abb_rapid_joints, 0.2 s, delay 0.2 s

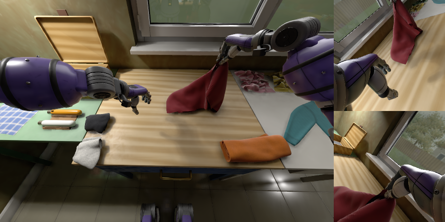R joints 78 51 -33 96 67 -57 0, 636 -232 1042, 33 17 -93, 82 43 37, 1, tips 13 36 126, 19 52 126, 4 51 127, -13 47 121. L joints 118 53 -107 120 53 -47 50, 489 111 902, 0 0 -100, -85 53 0, 60, tips 15 -9 124, 21 -85 126, 4 -84 126, -13 -85 122. Torso joints 418. Base. Head 0 53. Camera 165 0 1292, 61 0 -79, 0 -100 0
T_ROB_R: MoveAbsJ [78.2,50.8,-32.6,96.2,66.7,-56.8,0.4], vmax, fine, tool0;
T_ROB_R: g_MoveTo 0.7;
T_ROB_R: Set_thumb [13.3,35.8,126.4];
T_ROB_R: Set_index [19.1,51.6,125.9];
T_ROB_R: Set_middle [4.1,51.5,127.4];
T_ROB_R: Set_ring [-12.8,46.6,121.3];
T_ROB_L: MoveAbsJ [117.7,53.3,-107.4,120.0,53.1,-47.2,50.1], vmax, fine, tool0;
T_ROB_L: g_MoveTo 59.8;
T_ROB_L: Set_thumb [15.0,-9.4,124.5];
T_ROB_L: Set_index [21.2,-84.6,125.8];
T_ROB_L: Set_middle [4.1,-83.9,125.8];
T_ROB_L: Set_ring [-12.8,-85.2,121.7];
Set_torso [418.5];
Set_base [0.0,0.0,0.0];
Set_head [0.0,52.6];

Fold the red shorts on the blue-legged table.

T_ROB_R: MoveAbsJ [75.9,50.5,-33.2,90.4,69.2,-53.5,-6.2], vmax, fine, tool0;
T_ROB_R: g_MoveTo 0.0;
T_ROB_R: Set_thumb [17.5,64.9,115.5];
T_ROB_R: Set_index [19.8,38.5,121.0];
T_ROB_R: Set_middle [4.8,40.9,121.9];
T_ROB_R: Set_ring [-12.8,46.4,121.1];
T_ROB_L: MoveAbsJ [117.3,53.2,-107.5,119.8,52.9,-47.0,50.1], vmax, fine, tool0;
T_ROB_L: g_MoveTo 59.5;
T_ROB_L: Set_thumb [15.1,-9.7,124.5];
T_ROB_L: Set_index [21.2,-84.4,125.8];
T_ROB_L: Set_middle [4.1,-84.0,125.7];
T_ROB_L: Set_ring [-12.8,-85.1,121.7];
Set_torso [420.1];
Set_base [0.0,-0.2,0.0];
